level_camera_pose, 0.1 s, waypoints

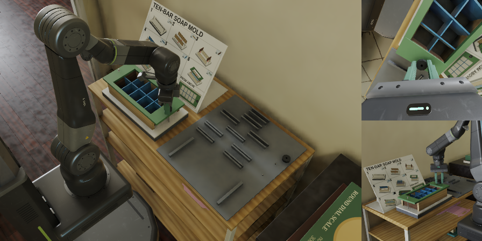R -52 990 857, 0 100 0, 12 0 99, 28. Base. Camera 1824, 0 78 63, 100 0 0
R487747464500600500512500599028 B500500500

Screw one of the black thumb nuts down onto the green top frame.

R487747464500600500555500583000
